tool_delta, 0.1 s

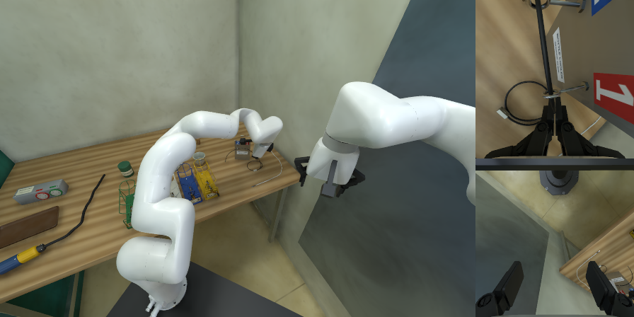R 235 412 350, 0 100 0, -92 0 39, 89. L 97 655 776, -21 91 34, 19 -31 93, 2. Camera 714, 0 66 75, 100 0 0

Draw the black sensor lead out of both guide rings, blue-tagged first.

L497498491500497501498
